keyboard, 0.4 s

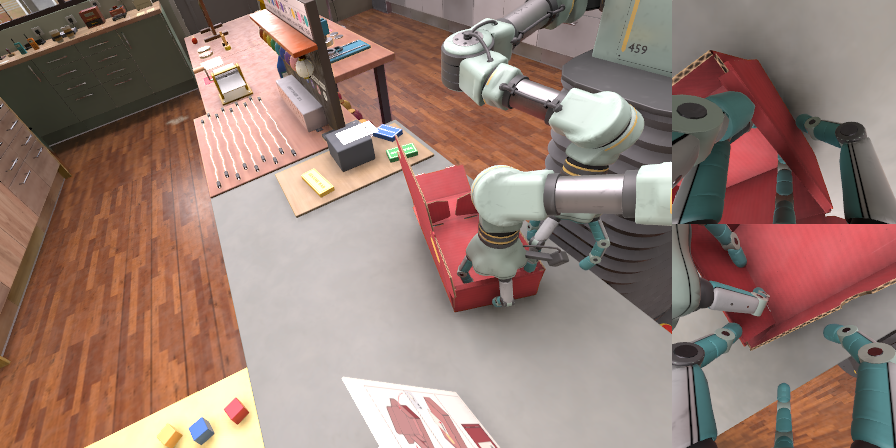R 264 579 443, -24 95 -20, 78 31 55, 101, tips 0 -60 147, 50 29 147, -50 29 147. L 155 618 408, 0 100 0, 11 0 -99, 37, tips 0 24 146, 25 -12 147, -24 -13 147. Base. Camera 650, -16 68 72, 97 23 0

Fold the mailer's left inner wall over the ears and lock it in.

R> x16 thumb 0 1 -1 L> x4 index -4 1 -1 middle 3 0 -1
